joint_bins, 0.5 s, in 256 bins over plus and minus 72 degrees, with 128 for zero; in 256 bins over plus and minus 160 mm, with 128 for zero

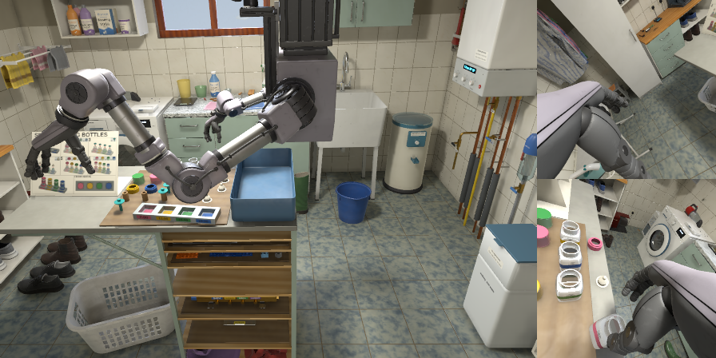R joints -23 70 113 37 -59 72, 415 -531 163, -5 17 -98, 78 -61 -14, 60, tips 15 8 124, 24 84 126, 5 84 125, -11 40 66, -27 37 60. L joints 57 27 95 28 -114 3, 593 424 471, 0 0 -100, -100 0 0, 96, tips 15 12 123, 26 -105 124, 5 -106 125, -16 -106 122, -40 -102 103. Torso joints 788. Base. Camera 78 1207 851, 3 -88 -47, -100 -2 -3

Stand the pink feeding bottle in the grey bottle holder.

136 107 116 119 123 118 148 128 131 128 128 125 128 128 127 128 128 128 127 128 128 127 128 128 128 128 128 128 255 128 128 128 128 128 128 128 128 128 128 128 128 128 128 128 128 128 128 128
